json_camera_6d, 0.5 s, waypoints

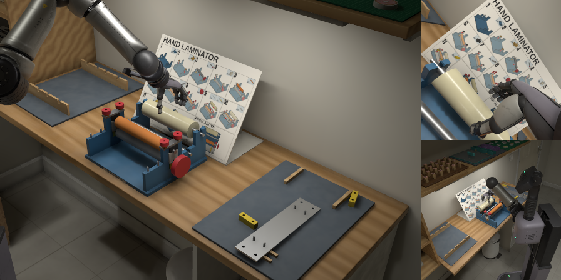R -125 -105 1593, -1 85 53, 65 -40 65, 66, tips 13 0 105, 18 78 105, 3 79 105, -10 79 102. Base. Camera 1779, 2 -84 -54
{"arm": {"position": [-0.125, -0.105, 1.593], "rotation": [-0.761, -0.354, 0.543, 0.649, -0.397, 0.649], "gripper": 0.066, "thumb": [0.013, 0.000, 0.105], "index": [0.018, 0.078, 0.105], "middle": [0.003, 0.079, 0.105], "ring": [-0.010, 0.079, 0.102]}, "base": [0.000, 0.000, 0.000]}

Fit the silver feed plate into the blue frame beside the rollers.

{"arm": {"position": [-0.151, -0.120, 1.540], "rotation": [-0.956, -0.177, 0.234, 0.292, -0.505, 0.812], "gripper": 0.067, "thumb": [0.013, 0.000, 0.105], "index": [0.018, 0.079, 0.105], "middle": [0.003, 0.079, 0.105], "ring": [-0.010, 0.079, 0.102]}, "base": [0.000, 0.000, 0.000]}
